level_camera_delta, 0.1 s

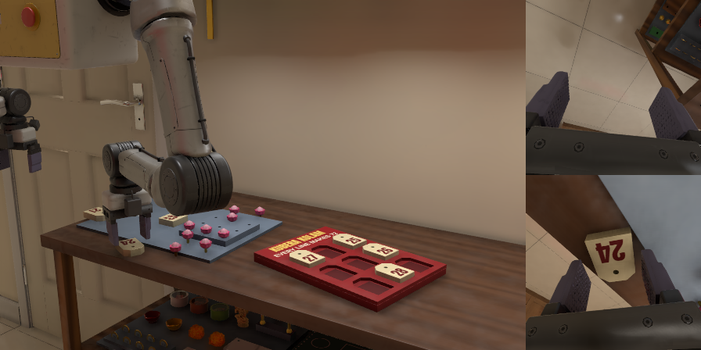R -298 461 1235, 0 100 0, 85 0 53, 60. L -660 381 1558, 0 100 0, 94 0 -33, 94. Camera 499, 0 26 97, 100 1 0

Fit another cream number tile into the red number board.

R501514500500500500479 L500500500
